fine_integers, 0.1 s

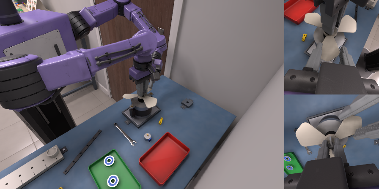R 462 133 135, 0 0 -100, 45 89 0, 16. L 450 198 124, 5 -81 -59, -100 -4 -2, 43. Base. Camera 646 -290 544, -29 67 -68, 91 41 1
46218,13307,13532,-7259,-30558,48,1553,45030,19772,12439,16968,-16390,8826,4288,0,0,0

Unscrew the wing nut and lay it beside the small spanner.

46423,13207,13317,-4289,-31053,-42,0,44947,19719,11831,17036,-16350,8565,4273,1,0,-1
